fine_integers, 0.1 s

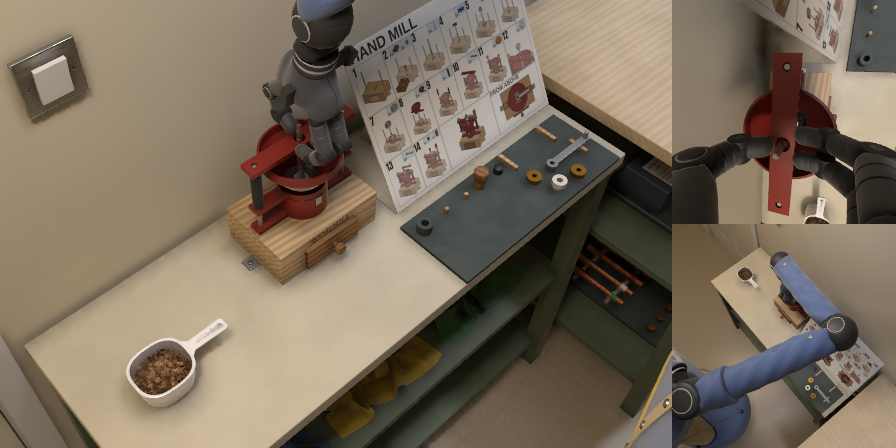R 767 -194 215, 21 -6 -98, -94 25 -21, 23, tips 0 -24 159, 15 21 160, -15 21 160. Base. Camera 243 515 1095, 34 -53 -78, -84 -55 0
76703,-19401,21453,-18254,23822,-2615,2266,0,-2406,15882,1517,2104,16016,-1517,2117,15993,0,0,0

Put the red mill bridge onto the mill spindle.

76611,-19596,21511,-18228,23840,-2625,776,0,-1044,15017,1517,1096,15546,-1517,1275,15652,1,3,-1
